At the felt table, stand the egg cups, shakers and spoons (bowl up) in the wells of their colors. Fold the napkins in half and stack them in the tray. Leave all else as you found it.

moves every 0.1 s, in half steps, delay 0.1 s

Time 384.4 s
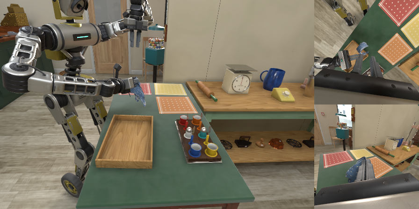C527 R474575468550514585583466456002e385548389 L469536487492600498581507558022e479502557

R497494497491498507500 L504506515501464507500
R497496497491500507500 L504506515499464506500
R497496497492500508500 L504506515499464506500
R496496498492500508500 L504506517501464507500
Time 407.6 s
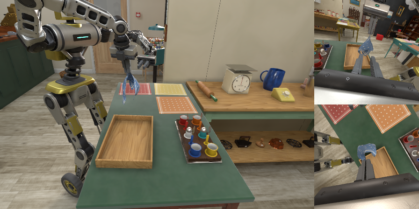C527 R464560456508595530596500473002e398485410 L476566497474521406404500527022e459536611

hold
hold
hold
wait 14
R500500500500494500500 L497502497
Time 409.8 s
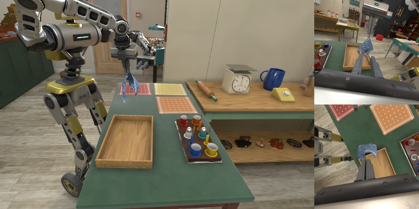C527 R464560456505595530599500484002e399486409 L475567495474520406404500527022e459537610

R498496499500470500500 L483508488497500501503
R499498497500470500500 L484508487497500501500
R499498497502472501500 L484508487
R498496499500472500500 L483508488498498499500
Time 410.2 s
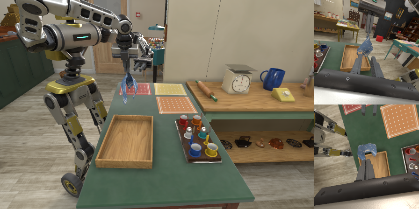C527 R463559456498595531600500506002e401489408 L471568492474518405403500526025e459540610

R498496499500470500500 L483508488496498498500
R498498499500470500500 L483508488497500501500
R499498497500472500500 L484508487497500501500
R499498497500472500500 L484508487497500501500
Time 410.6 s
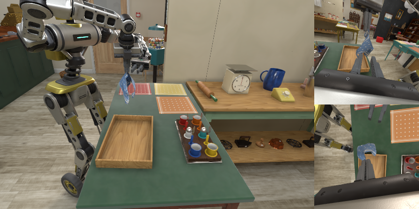C527 R463559455492595530596500527002e403492408 L468570490475516405403500525025e459542609

R499496497500470500500 L483508488497500501500
R498496499500470500500 L485508489e497520497
R498498499500472500500 L483508488497498501503e495524496
R499498497500472500500 L483508488e496522494
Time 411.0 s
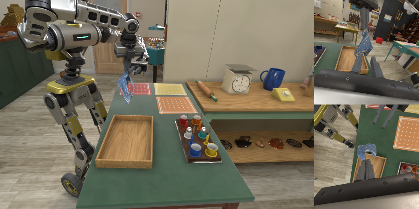C527 R463558455485595527588500547002e406494409 L464572487475514404403500525026e460546608

R501496498500470500500 L484508487497500501500
R499496497500470500500 L484508487497500501500
R499498497499472502500 L483508488
R499498497500472500500 L483508488498498499500
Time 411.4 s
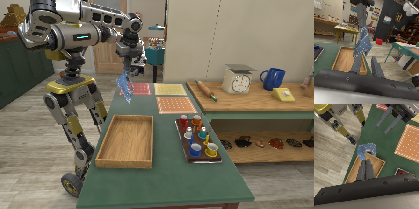C527 R463557454480595524576500565002e409495411 L461574484476512404403500524028e459550606

R499498497500470500500e510500513 L483510488496500500500e494526493
R500498496500470500500 L483508488e492528492
R502496496500472500500 L483508488497500501500
R499496497500472500500 L484508487498498499500
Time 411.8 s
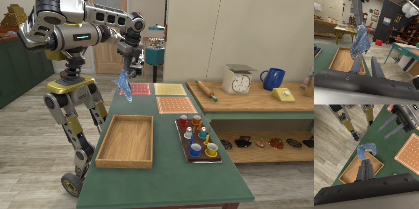C527 R463557454475595519560500580002e411496413 L457575482476510403403500524028e458555605

R499498497500470500500 L484508487498498499500
R501498498500470500500 L483508488497500501500
R502496496500472500500 L483508488497500501500e491526492
R500496496500476500500 L487508490e490526493
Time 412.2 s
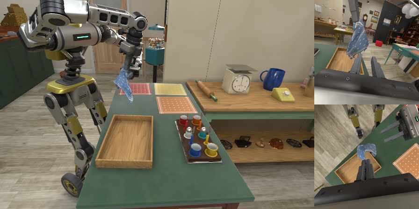C527 R463556453471595513541500591002e413497415 L453577479476508403403500524028e458559603

R499498497500478500500 L489506491497498501503
R499500497500482500500 L492504492
R501498498500488500500 L493502495
hold
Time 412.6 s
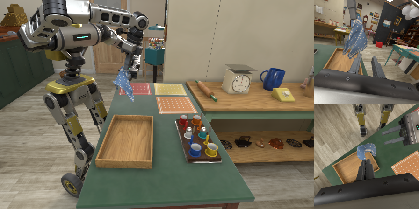C527 R463556452470595509528500596002e414498416 L451578477477507403403500523031e456563602

hold
hold
hold
hold
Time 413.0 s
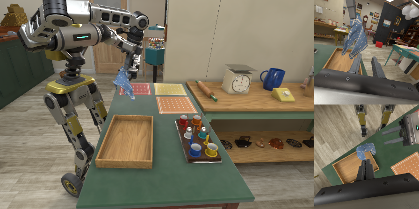C527 R463555452470595508526500596002e414498417 L451578477477507403403500523031e456563601

hold
hold
hold
hold
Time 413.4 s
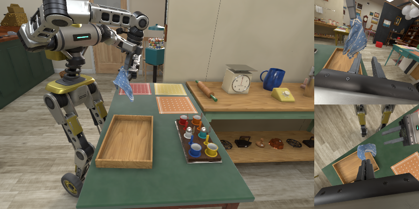C527 R463555452470595508526500596002e414498417 L451578477477507403403500523031e456563601

hold
hold
hold
hold
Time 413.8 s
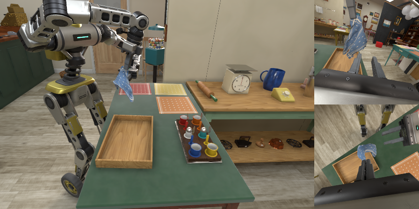C527 R463555452470595508526500596002e414498417 L451578477477507403403500523031e456563601

hold
hold
hold
hold
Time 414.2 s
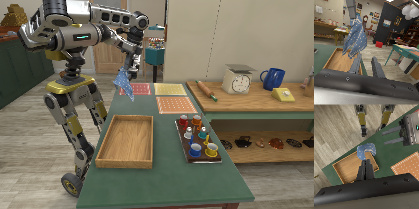C527 R463555452470595508527500596002e414498417 L451578477477507403403500523031e456563601

hold
L500504496497500497497
L500506491492500494500e480534491
L502508486487498490500e466554488
L503510484483496488497e458560482
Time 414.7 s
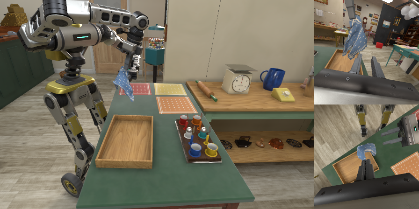C527 R463555452470595508527500596002e414498417 L451579476477503403403504523028e454567601

L503512482482496486500e454562476
L502512481482498486497e449562471
L502514481482498486500e453556469
L502512479482496486500e458548466
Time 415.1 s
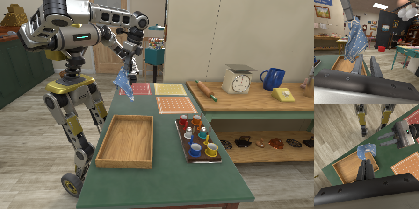C527 R463555452470595508527500596002e414498417 L451582472479493402403517519022e444580596

L500508474483496488500e468540462
L498506471485498489500e480534461
L495500465
L494496463496500498500
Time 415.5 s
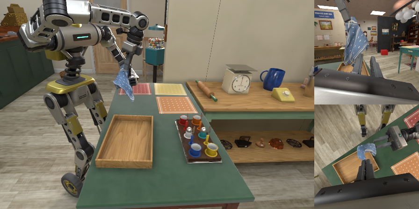C527 R463556452470595508526500596002e414498417 L451584466480483403405527515022e437589588

L493494460
L491494461
L493494466
L495494472
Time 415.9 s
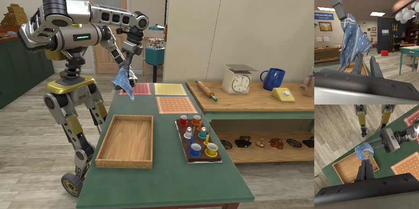C527 R463555452470595508526500596002e414498417 L450582458480482404405528515022e439592580

L494496478
L497498486
L499498493
hold
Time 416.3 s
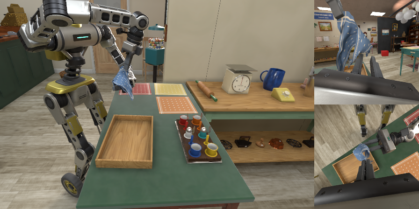C527 R463555452470595508526500596002e414498417 L449581453480482404405528515022e440592576

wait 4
L500502500
L497504501
L497504503
L496504505
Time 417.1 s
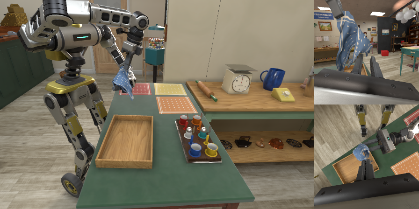C527 R463555452470595508526500596002e414498417 L449582453480483404405528515022e440592576

L497504503
L497504503
L497504501500498500500
L497502501
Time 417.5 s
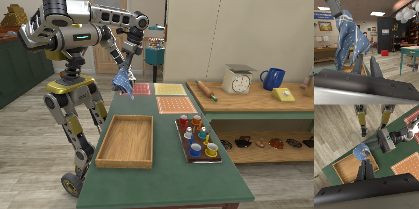C527 R463555452470595508526500596002e414498417 L448583454480483404405528515022e439593577

hold
hold
hold
hold
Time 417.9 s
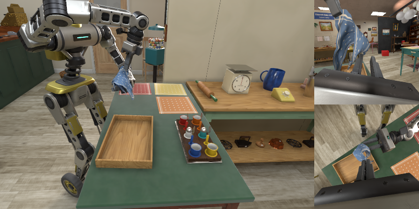C527 R463555452470595508526500596002e414498417 L448583454481483403405528514022e439593577

hold
hold
hold
hold
hold
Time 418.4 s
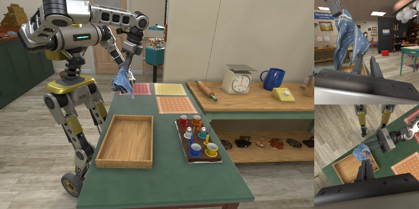C527 R463555452470595508526500596002e414498417 L448583454481483403405528514022e439593577

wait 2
L501502507
L505502513
L506502520e503490519
L509504526500502500500e501490522
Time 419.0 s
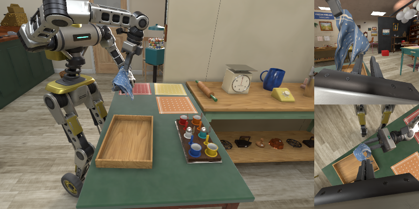C527 R463555452470595508526500596002e414498417 L448583456481483403405528514022e438593578

L509508530
L508512527
L506514522
L505514518
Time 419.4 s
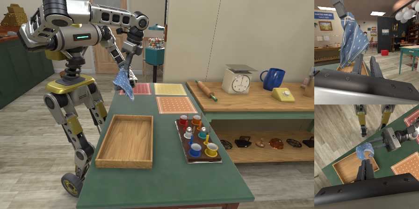C527 R463555452470595508526500596002e414498417 L450585461480483403405528515022e437591583

L503512512
L501510507
L501506503
hold
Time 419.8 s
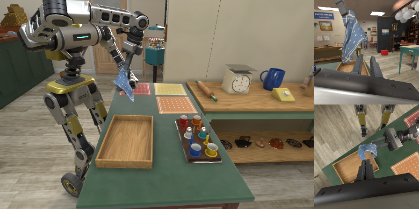C527 R463555452470595508526500596002e414498417 L451587464480483404405528515022e435592584

hold
L500500500
hold
hold
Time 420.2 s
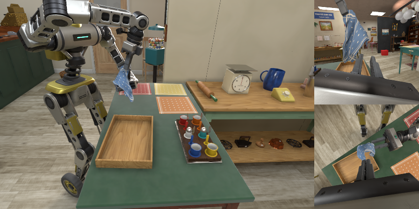C527 R463555452470595508527500596002e414498417 L451588464480483404405527515022e435592584

hold
hold
hold
L500500496
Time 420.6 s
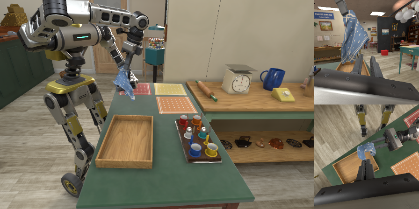C527 R463555452470595508526500596002e414498417 L451588464480483404405528515022e435592584

L498500488
L498500480
L497500477
L498500475
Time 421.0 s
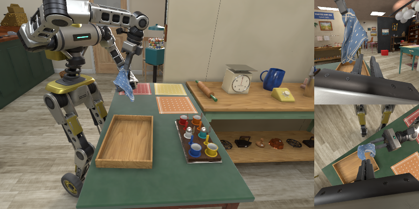C527 R463555452470595508526500596002e414498417 L450588462480483404405528515022e435592582

L499500473
L499500473e511502479
L496496474e512502481
L494492478500498500500e511500485
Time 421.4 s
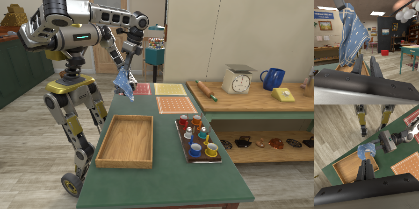C527 R463555452470595508526500596002e414498417 L450587456480483404405528515022e437593577

L494486484e508498491
L493482491
L493482495
L497486497
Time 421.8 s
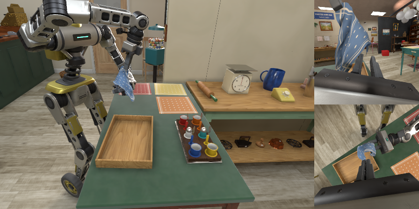C527 R463555452470595508526500596002e414497417 L449585453481482403405528514022e439593575

L498490499
L498494499
hold
hold
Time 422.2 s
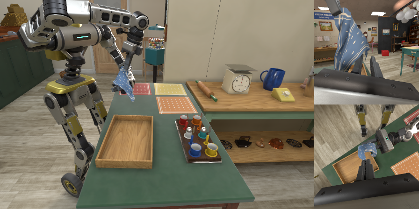C527 R463555452470595508526500596002e414497417 L448582452481483403405528514022e440593575

hold
hold
hold
hold
L501498503
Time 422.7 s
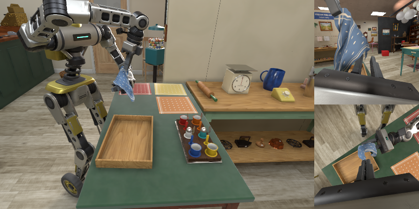C527 R463555452470595508526500596002e414497417 L448582452481483403405528514022e440593575

L501496503
L501494503
L501496503
L501498503
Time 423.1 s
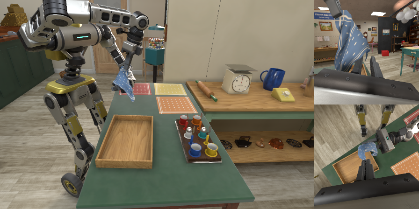C527 R463555452470595508527500596002e414497416 L448581453481483403405528514022e440592576

hold
hold
L500500500500500500478
hold
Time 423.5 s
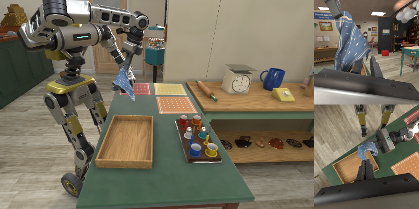C527 R463555452470595508527500596002e414497417 L448581453481483403405528514022e440592576

hold
hold
hold
hold
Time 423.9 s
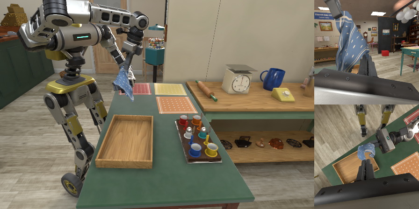C527 R463555452470595508526500596002e414497417 L448581453481483403405528514002e441592576

hold
hold
hold
hold
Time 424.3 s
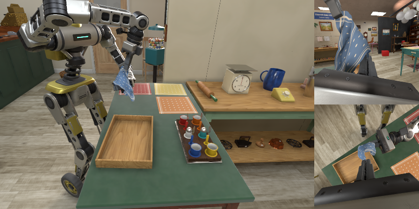C527 R463555452470595508526500596002e414497417 L448581453481483403405528514002e440592576

hold
hold
hold
hold
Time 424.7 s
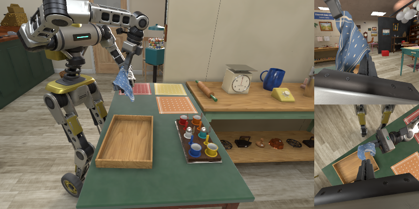C527 R463555452470595508526500596002e414497417 L448581453481483403405528514002e440592576

hold
hold
hold
hold
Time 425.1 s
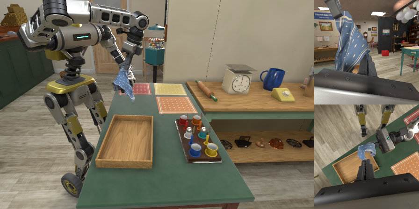C527 R463555452470595508526500596002e414497417 L448581453481483403405528514002e440592576

hold
hold
hold
hold
hold
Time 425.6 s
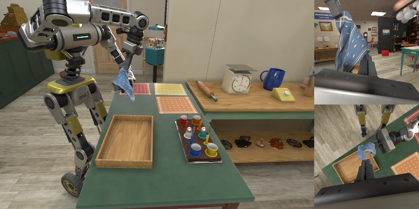C527 R463555452470595508526500596002e414497417 L448581453481483403405528514002e440592576

hold
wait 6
R500500500500502500500 L499500502
R498500499500504500500 L502498505
R498500499500508500500 L503498508502502501500
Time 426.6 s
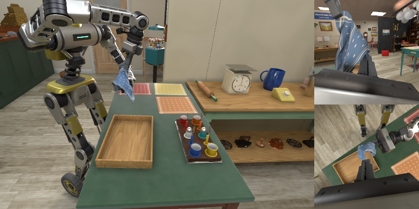C527 R463555452470595509528500596002e414497416 L448581453481483403405528514002e440592576

R497498501502510501500 L503498508501502503500
R497498501502512501500 L505498509501500503500
R498498499502512501500 L504498511501500503500
R498498499502512501500 L504500511
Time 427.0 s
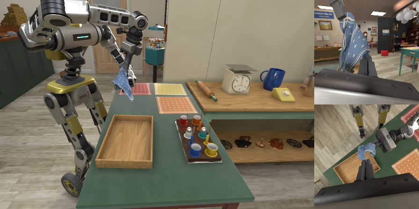C527 R462555452470595512535499594002e413497415 L449581455481483403405526515002e441591578

R498498499502512501500 L504500511501500503500
R498498499502514501500 L504498511
R498498499502514501500 L504498511501500503500
R498498499502512501500 L504500511501502503500
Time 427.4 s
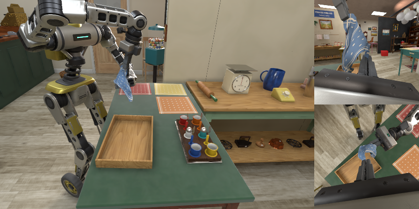C527 R462555452471594516543498590002e412497414 L450581457481484403404525515002e441590580

R498498499502512501500e493494497 L504498511501502503500
R497498501502512501500 L504498511501500503500
R496498500502514501500 L504498511
R496498498502514501500 L504498511501500503500
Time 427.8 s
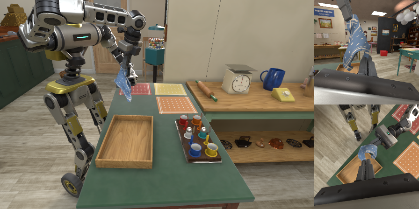C527 R461554452472594520552497585002e411497413 L451580460481484403404522515002e441590582

R498498499502512501500 L504498511
R498498499502512501500 L504500511501502503500
R498500499502514501500 L504500511
R498500499502514501500 L504498511504500502500
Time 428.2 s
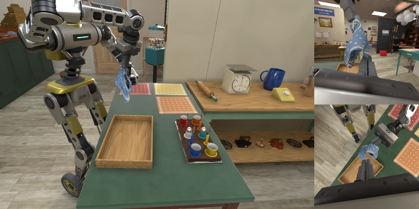C527 R461554452474594524560497580002e409496411 L452580462480484403404521516002e441589584

R498498499502514501500 L504498511503500503500
R498498499502512501500 L504498511
R498498499502512501500 L504500511
R497498501501514503500 L504498511501500503500
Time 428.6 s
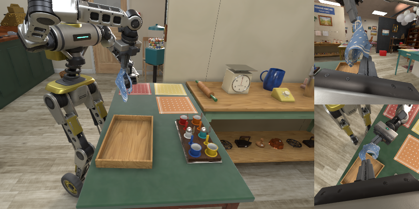C527 R460554452476593527567496574002e407496409 L453580464480485403403519517002e442587586

R497498501501514503500 L504498511e508488512
R498498499502512501500 L505498509501500503500e509488510
R498498499502512501500 L505498509e502492510
R496498498502514501500 L504498511501500503500e500496509
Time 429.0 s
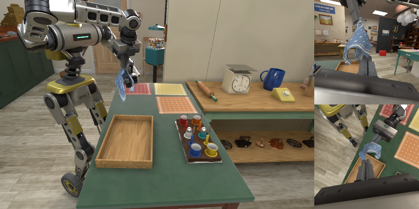C527 R460553452477592531574496567002e406496408 L454579467481486403403517517002e443585589

R498498499502514501500 L503500512501502503500e500496509
R498498499502512501500 L504498511501502503500e499496508
R498498499502512501500 L504498511501500503500e497496507
R498498499502514501500 L504498511501500503500e496496509
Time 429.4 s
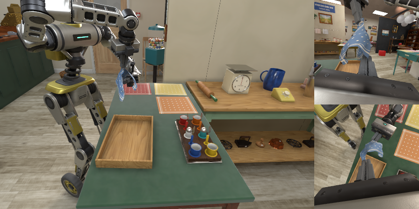C527 R459553452480592534580496559002e404496406 L455579469480486403403516517002e443584591

R498498499502514501500 L504498511501500503500e497496507
R497498501502512501500 L504500511e497498507
R496498498502512501500 L504500511501500503500e497498507
R498498499502514501500 L504498511503500503500e497498507
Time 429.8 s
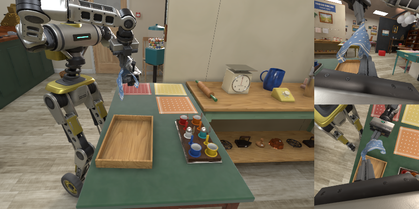C527 R459552452482591537586496551002e402495405 L456579471481487403403514517002e442584592

R498498499502514501500 L504498511e497496507
R497498501502514501500 L504498511501502503500e497496507
R498498499502514501500 L504498511
R496498498502512501500 L504500511501500503500
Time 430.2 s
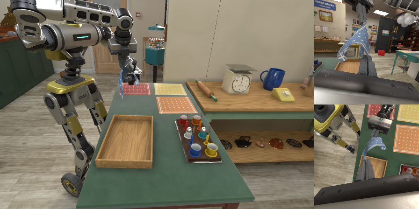C527 R458552451486591540591495542002e399495403 L456578474480488403402512518002e441583594

R498498499502512501500 L504500511501500503500
R498498499502512501500 L504498511501500503500
R498498499502512501500e490492498 L504498511501500503500
R498498499502514501500 L504498511501500503500
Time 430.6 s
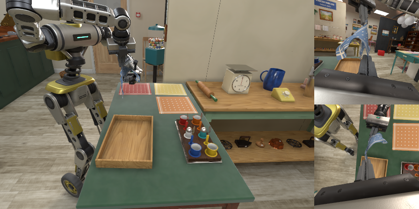C527 R458552451489590542594496534002e397495402 L457578476481488403402510518002e441582596

R497498501502514501500 L504498511501502503500
R496500498501514503500 L504498511
R498498499502512501500 L507500509501500503500
R498498499502512501500 L504500511503500503500
